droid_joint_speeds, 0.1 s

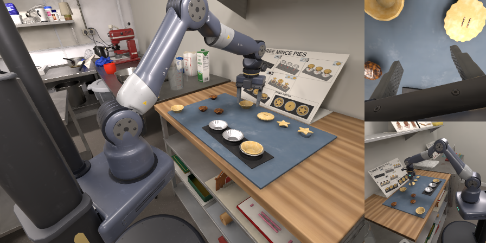R joints 22 50 61 0 70 -21, 579 -212 90, -1 0 -100, -3 -100 0, 76. Torso joints 517. Base. Camera -183 -424 437, 68 54 -49, 58 -81 -9

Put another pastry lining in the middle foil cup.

[-0.25, 0.49, -0.93, 0.00, 0.43, 0.26, 0.31, 0.000, 0.000, 0.000, 0.00]
